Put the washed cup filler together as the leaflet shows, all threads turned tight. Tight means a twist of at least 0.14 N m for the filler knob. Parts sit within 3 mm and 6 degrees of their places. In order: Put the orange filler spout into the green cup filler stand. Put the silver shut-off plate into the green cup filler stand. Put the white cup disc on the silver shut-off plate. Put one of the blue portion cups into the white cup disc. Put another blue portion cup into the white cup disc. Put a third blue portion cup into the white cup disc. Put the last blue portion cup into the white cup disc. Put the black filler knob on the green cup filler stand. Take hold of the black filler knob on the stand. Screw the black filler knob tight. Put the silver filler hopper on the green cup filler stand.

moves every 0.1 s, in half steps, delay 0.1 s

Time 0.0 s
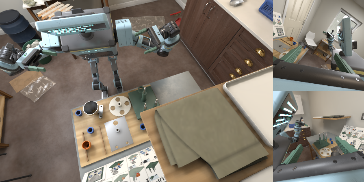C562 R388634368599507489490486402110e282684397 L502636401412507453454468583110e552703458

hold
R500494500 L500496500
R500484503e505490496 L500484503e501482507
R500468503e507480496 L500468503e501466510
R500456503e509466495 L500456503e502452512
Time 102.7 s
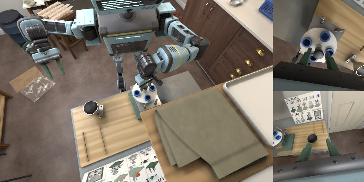C562 R396644350531567432409500458050e337637445 L511674351500600500417501444046e577629387

hold
L497500503501500502494
L495500504503500503479
hold
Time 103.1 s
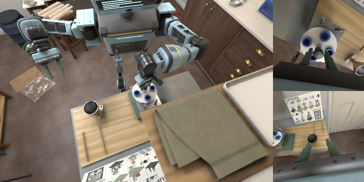C562 R396644350531567432409500458050e337637445 L510674351499600501418500443033e577629387

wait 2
L498500501500502500493
L498500501500502500504
L498500501501512502500
L498500501501550502500
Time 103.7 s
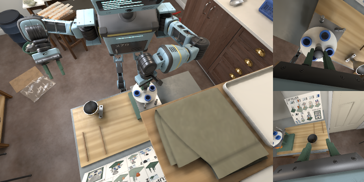C562 R396644350531567432409500458050e337637445 L510674351499600501417500444030e577629387

L498500501500592500500
L498500501500614500500
L498500501502616499500
L498500501502588499500
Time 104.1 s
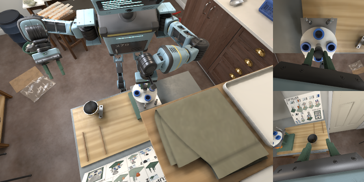C562 R396644350531567432409500458050e337637445 L510674351499600501400499497030e577631387

L497500500500558500500
L497500500500544500500
L497500500500542500500
L497500500500540500500
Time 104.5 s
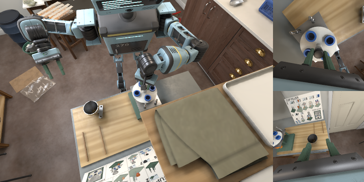C562 R396644350531567432409500458050e337637445 L511674351499600502411498546030e577633386

L496500501500544500500
L496500501500570500500
L496500501500600500500
L496500501500618500500
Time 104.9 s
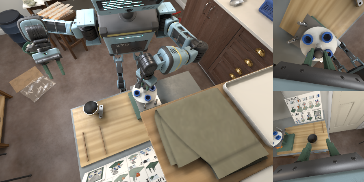C562 R397644350531567432409500458050e337637445 L511674351499600502435498576030e577634386

L496500501500618500500
L496500501500592500500
L496500501500562500500e497494500
L496500501500546500500
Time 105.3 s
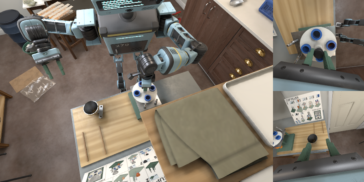C562 R396644350531567432409500458050e337637445 L511674351499600502507498600030e576636386

L497500503500540500500
L495500504500540500500
L495500504500540500500
L495500504500540500500
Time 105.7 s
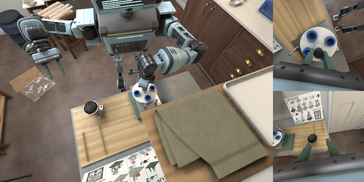C562 R396644350531567432409500458050e337636446 L511674351499600502537499593030e576635386

L498500501500496500500
hold
hold
hold
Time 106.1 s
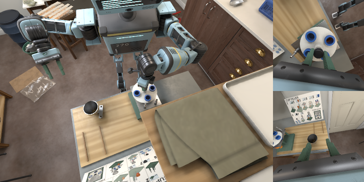C562 R396644350531567432409500458050e337636446 L511674351499600502543499590030e576635386

hold
L498500501500550500500
L498500501500600500500
L498500501502620499500
L498500501502620499500
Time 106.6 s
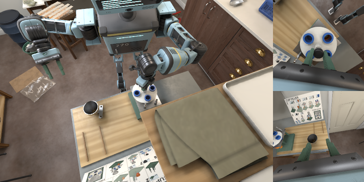C562 R396644350531567432409500458050e337636446 L511674351499600501571500570030e576636386

L500500503502620499500
L500500503502618499500
L500500503502616499500
L501500502500614497500
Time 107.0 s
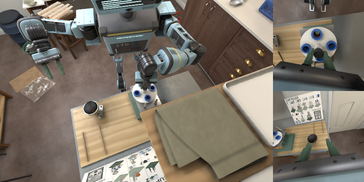C562 R396644350531567432409500458050e337636446 L511674351499600501600501490030e576638385

L501500502500578497500
L501500502500532497500
hold
hold
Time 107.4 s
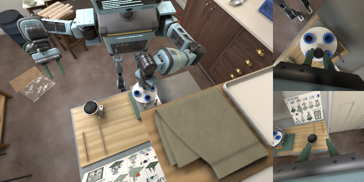C562 R396644350531567432409500458050e337636446 L510674351499600502579502439030e576639385

L501500502500500497510e501486502
L501500502500494497500e503478503
L503500500499480498500e504468505
L502500499500460500500e506462508
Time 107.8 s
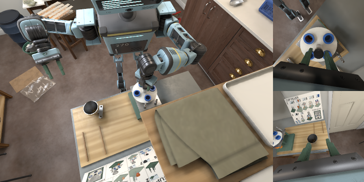C562 R396644350531567432409500458050e337637446 L510674351499600502580502440040e576636386

L500500500500428500500e502466506
L500498500500398500500
L501500502500384500500
L502500499498380501500
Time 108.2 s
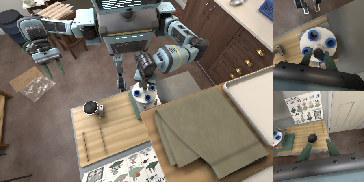C562 R396644350531567432409500458050e337636446 L510674351500600502599501486040e577630387

L500500500498380501500e504484505
L500500500498382501500
L500500500500382500500
L500502500500380500500
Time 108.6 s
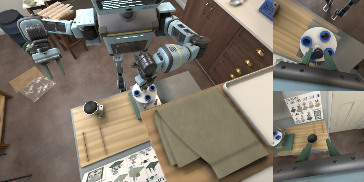C562 R396644350531567432409500458050e337637446 L511674351499600501574500568040e577627387

L500500500498380501500e501484504
L500498500498382501500
L501500502500382500500
L500502500500380500500
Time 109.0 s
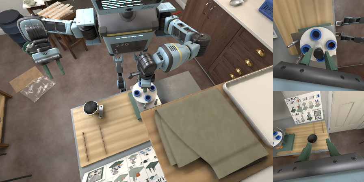C562 R396644350531567432409500458050e337636446 L511674351499600502484498599040e577624388

L500500500500380500500e499480506
L500500500500380500500
L500500500499380498500
L500500500497382500500
